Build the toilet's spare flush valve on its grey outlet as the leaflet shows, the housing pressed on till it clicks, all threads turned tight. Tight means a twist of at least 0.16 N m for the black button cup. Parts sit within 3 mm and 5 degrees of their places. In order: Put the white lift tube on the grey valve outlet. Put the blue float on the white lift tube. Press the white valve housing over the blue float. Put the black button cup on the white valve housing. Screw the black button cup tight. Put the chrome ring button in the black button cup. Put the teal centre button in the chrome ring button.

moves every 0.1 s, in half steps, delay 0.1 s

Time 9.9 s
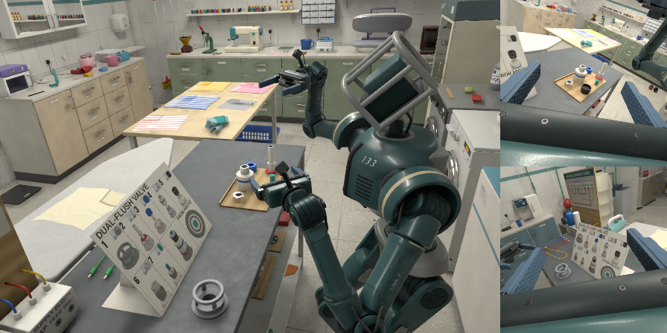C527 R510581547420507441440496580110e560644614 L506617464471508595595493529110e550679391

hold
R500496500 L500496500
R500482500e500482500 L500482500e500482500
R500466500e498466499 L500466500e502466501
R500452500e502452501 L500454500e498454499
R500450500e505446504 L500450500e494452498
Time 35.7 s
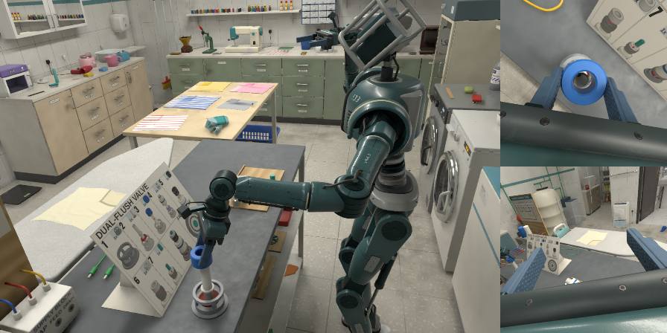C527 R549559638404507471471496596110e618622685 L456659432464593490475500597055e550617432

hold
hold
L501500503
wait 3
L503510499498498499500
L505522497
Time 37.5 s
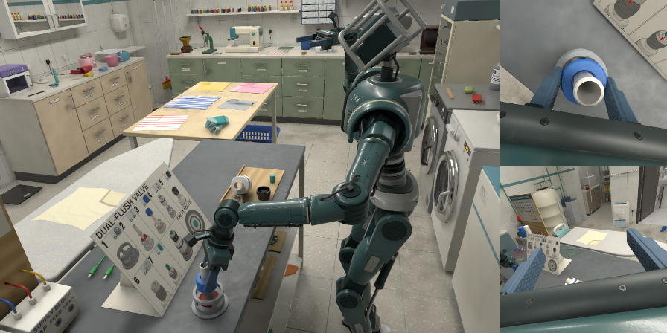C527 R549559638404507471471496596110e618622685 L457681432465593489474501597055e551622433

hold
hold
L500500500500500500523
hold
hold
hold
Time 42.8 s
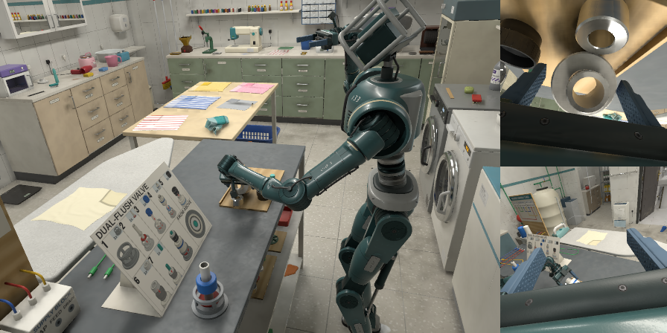C527 R549559638404507471471496596110e619622685 L479689571516577561403500525096e524648486

L500500500500500500460
L500498500500500500460
L500498500500500500460
L500498500499500502490
L500496500499500502490
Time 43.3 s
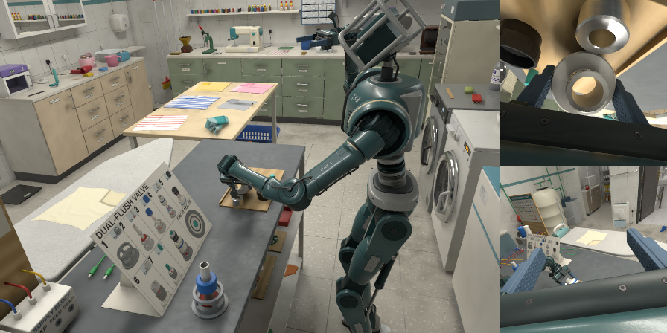C527 R549559638404507471471496596110e619622685 L479689571516578561403500525074e524648486

L499478497500500500490
L499458491498500499500
L496442467493504502500
L493438439486510504500
L490446415482514505500
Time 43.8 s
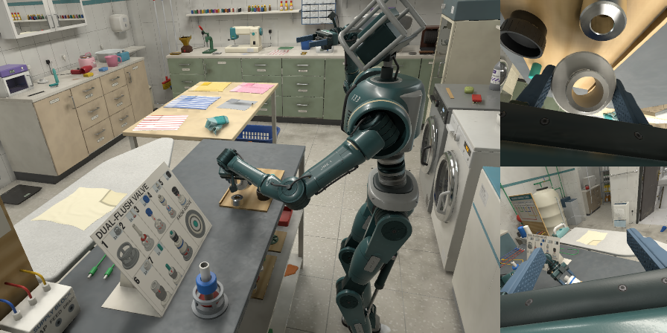C527 R549559638404507471471496596110e619622685 L479682568516579559403500526074e523645484

L488458400479516506500
L488466393479516508500
L486466393477516507500e501468458
L486466393477518507500
L484466394478518510500
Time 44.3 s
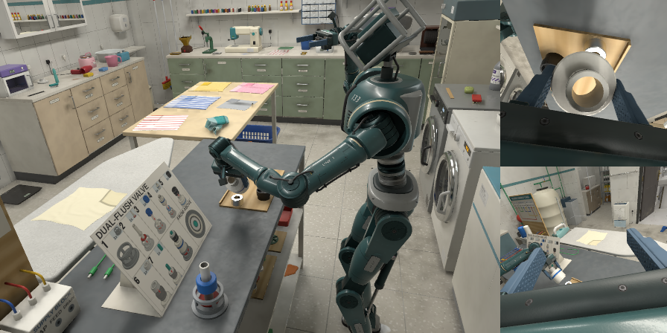C527 R549559638404507471471496596110e618622685 L475670542517590540408500539074e521635472

L485466392477516512500
L485466392477516512500
L486466394480516510500
L486466394479516512500
L484464394479516514500e517456455
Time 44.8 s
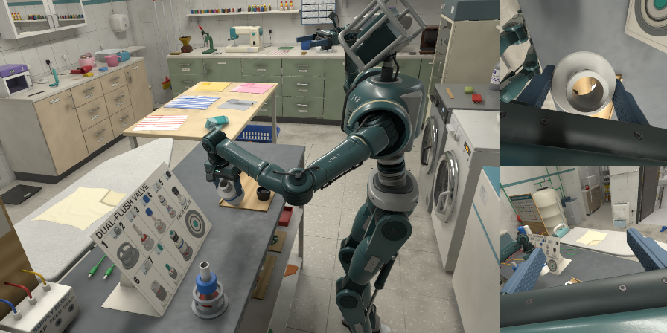C527 R549559638404507471471496596110e619622685 L471661514512597519415500553074e523625461

L484464394481516513500e518456457
L482466393481516513500e524464459
L482470393481516515500
L482474393480516517500
L483478391482516517500
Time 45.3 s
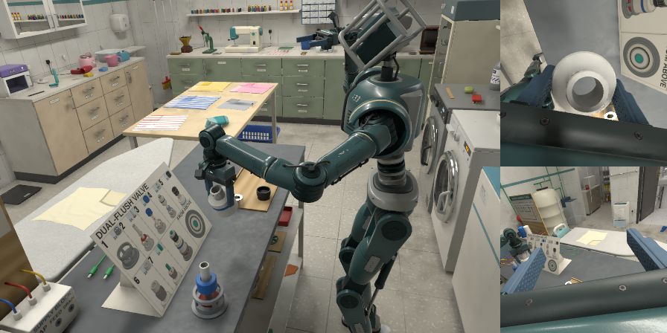C527 R549559638404507471471496596110e618623684 L466652485501600500424501565074e529616449

L481482391482516517500
L481486389482516517500
L479492390483516520500
L481498391483516520500
L481502395486516518500
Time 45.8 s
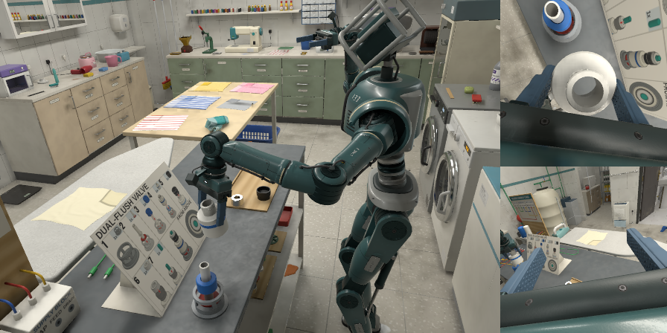C527 R549560638404507471471496596110e618623684 L461648456484598485435501576074e538612439

L483504404486514517500
L486504426489512513500
L491504451492508510500
L495502475
hold
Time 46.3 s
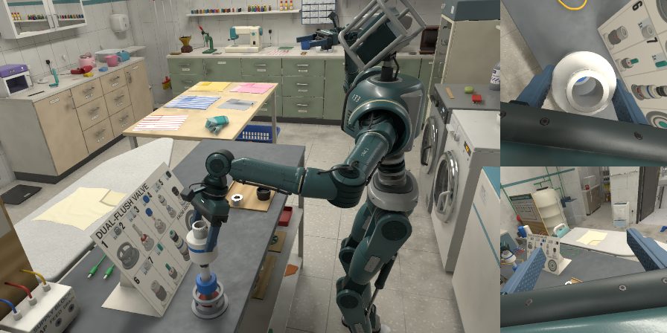C527 R549559638404507471471496596110e618623684 L457649433469592478445501583074e547610433

hold
hold
L500514500
L499528497
L499534497501500498500
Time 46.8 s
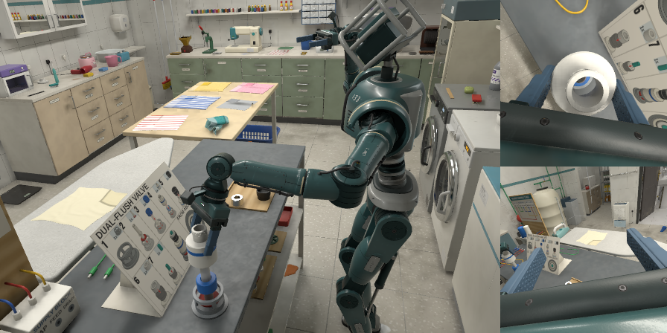C527 R549559638404507471471496596110e618622684 L457651432468592478445501583074e547610432

L498534499
L500546500
L499558502
L499566502
L499566502
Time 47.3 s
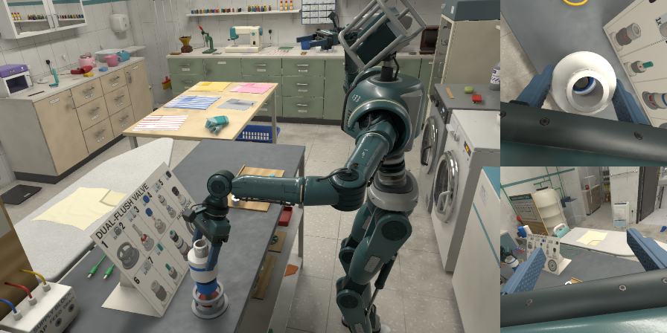C527 R549559638404507471471496596110e618622684 L457664432469592478445501583074e547612433

L502560501
L500550500
L500538500
L500524500
L500518500
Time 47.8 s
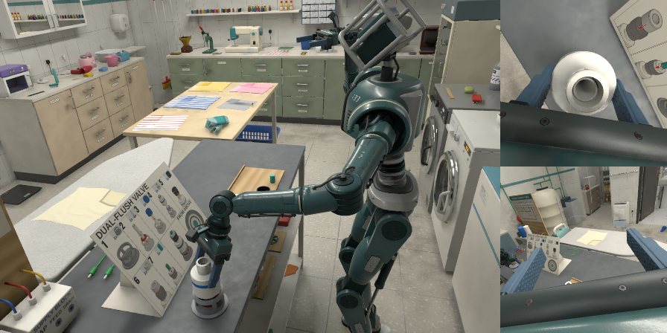C527 R549559638404507471471496596110e618622684 L457678432469592478445501583074e547616434

L500518500
L500520500
L502528501
hold
hold
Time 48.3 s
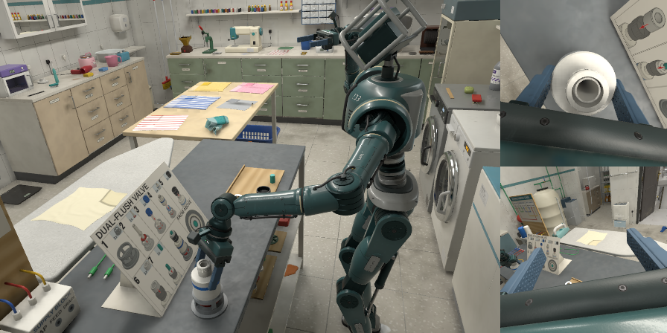C527 R550559639404506471471496596110e618623684 L457679432468592478445501583074e547616434

L499518502
L500508500
L500498500
L502490501
L501488503
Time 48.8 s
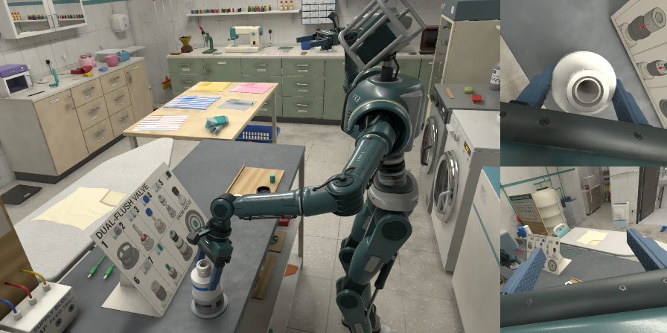C527 R549560638404507471471496596110e618623684 L457679432468592478445501583074e547616434

hold
hold
hold
L500500500
L500504500
hold
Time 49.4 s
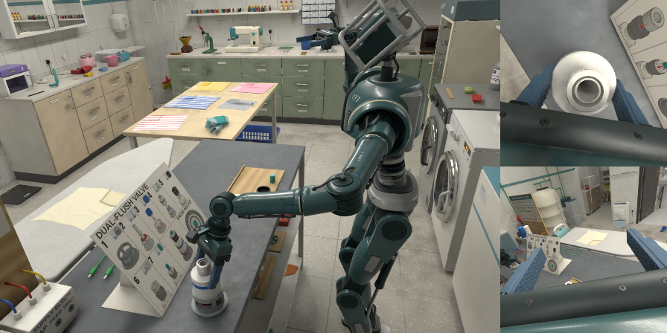C527 R549559638404507471471496596110e618622684 L457678432469592478445501583074e547616434

L500502500500500500524
hold
hold
hold
hold
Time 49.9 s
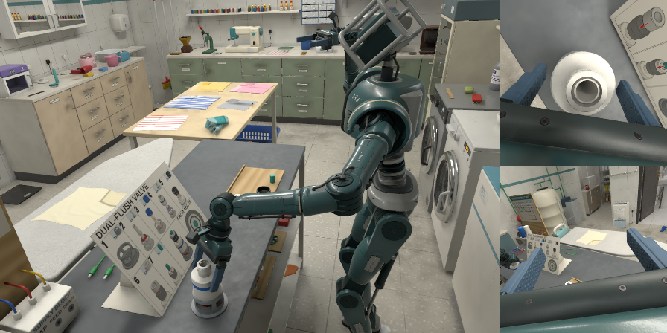C527 R549559638404507471471496596110e618622684 L456679432469592478445501583098e547616434

hold
L501496498
L502476501
L503452505
L506430519500504500500
L511418537501508498500
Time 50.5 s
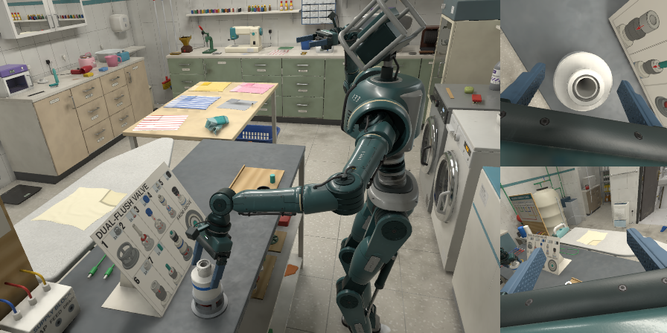C527 R549559638404507471471496596110e618622684 L457674433469592478445501583098e547615433

L522438568504512495500
L531470594504516493500
L533500605505518491500
L534514608505518491500
L534522610505518491500
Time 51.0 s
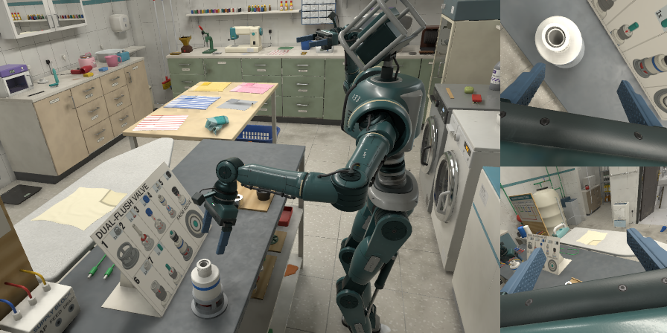C527 R549559638404507471471496596110e618622684 L463661452470594484455501589098e548612432

L534522610505518491500
L536522608503520490500
L536522608503520490500
L534522608503518490500e466516527
L534520608503518490500e462520534
